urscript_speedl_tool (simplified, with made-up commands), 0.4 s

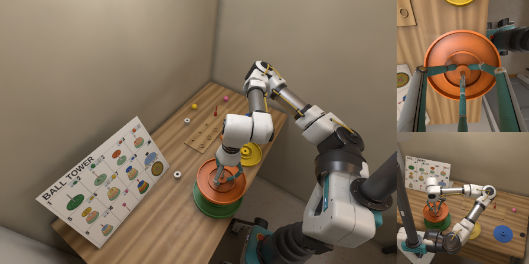R 130 714 372, 0 100 -2, 39 -2 -92, 33, tips 0 -23 198, 18 11 199, -22 12 199. Base. Camera 862, 4 76 65, 100 -5 0

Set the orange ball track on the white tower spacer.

speedl(in_tool([0.001, -0.002, 0.093, 0.00, 0.00, 0.00]), a=5)
rq_move(228)
set_thumb([0.000, 0.000, 0.000])
set_index([0.003, 0.000, 0.000])
set_middle([0.006, -0.003, -0.003])
set_base([0.000, 0.000, 0.000])
